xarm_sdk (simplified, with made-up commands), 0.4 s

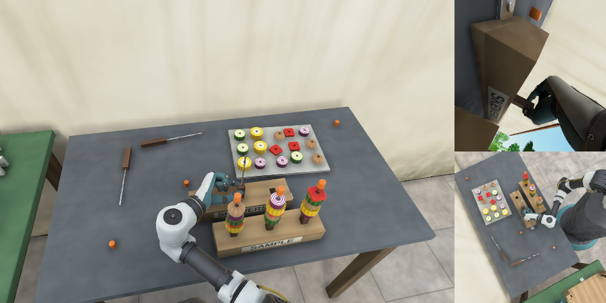R 275 -542 91, -53 -82 -21, 84 -54 -1, 4, tips 16 34 124, 16 61 125, 7 45 63, -10 43 56, -22 41 51. Base. Camera -8 -178 791, 44 -48 -76, -71 -70 4
arm.set_servo_cartesian([275.3, -541.6, 91.3, -177.4, 78.0, 59.7])
arm.set_gripper_position(31)
arm.move_thumb(16.3, 34.2, 124.1)
arm.move_index(16.0, 60.8, 125.4)
arm.move_middle(6.6, 44.7, 63.2)
arm.move_ring(-9.9, 43.1, 55.8)
arm.move_little(-21.7, 41.4, 50.9)
base.move(0.0, 0.0, 0.0)

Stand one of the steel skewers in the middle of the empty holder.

arm.set_servo_cartesian([275.3, -541.5, 87.1, -177.2, 77.9, 59.9])
arm.set_gripper_position(95)
arm.move_thumb(16.0, 28.8, 124.5)
arm.move_index(15.9, 66.8, 125.8)
arm.move_middle(6.5, 44.7, 63.1)
arm.move_ring(-10.2, 42.6, 55.9)
arm.move_little(-21.0, 40.6, 51.7)
base.move(0.1, 0.1, 0.0)
